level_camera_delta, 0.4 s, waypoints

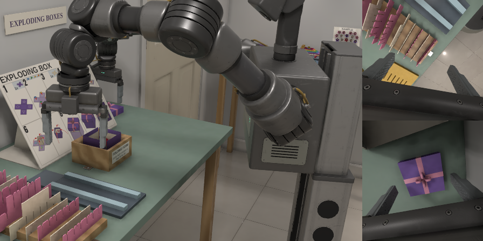R -264 585 1735, 0 100 0, -88 0 48, 110. L -213 420 939, -1 100 0, 100 1 -5, 110. Base. Camera 653, 2 36 93, 100 -5 0

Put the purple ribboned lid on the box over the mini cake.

R499545501501498501500 L500500500 B500500500
